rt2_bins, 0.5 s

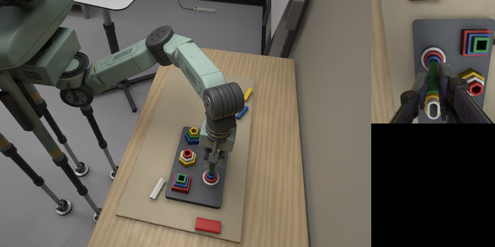R 738 -224 162, 1 0 -100, -100 5 -1, 14. Base. Camera 724 -618 820, -10 61 -79, 98 17 0

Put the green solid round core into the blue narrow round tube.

0 128 128 118 128 128 128 237 128 128 128
